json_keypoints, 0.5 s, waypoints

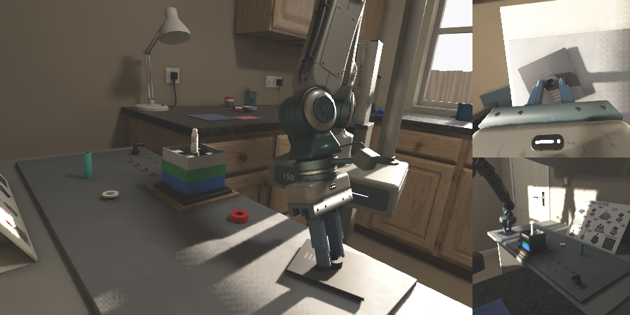R 530 165 36, 8 33 -94, 97 -24 0, 30. Camera 965 258 295, -81 -53 -26, -56 83 7
{"arm": {"points": [520.3, 125.0, 149.3, 506.1, 170.7, 36.5, 554.3, 158.6, 36.5]}}

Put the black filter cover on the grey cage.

{"arm": {"points": [520.0, 122.3, 162.2, 508.9, 167.3, 49.4, 550.9, 156.7, 49.3]}}
